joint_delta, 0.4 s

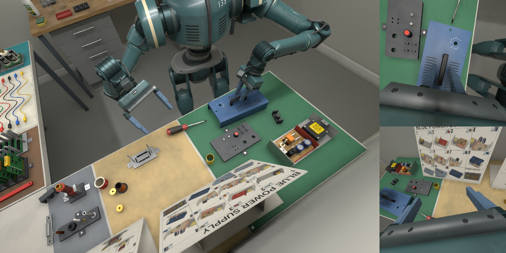R joints 16 45 19 129 -106 93 -5, 432 -294 257, 63 43 -64, 57 -82 1, 110. L joints 62 44 -72 130 -106 81 -3, 335 74 107, 4 -33 -94, -99 -11 0, 31. Torso joints 442. Base. Camera 800 -251 747, -52 8 -85, 31 95 -9

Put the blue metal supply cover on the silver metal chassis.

L471504484487474474481500 B500500500
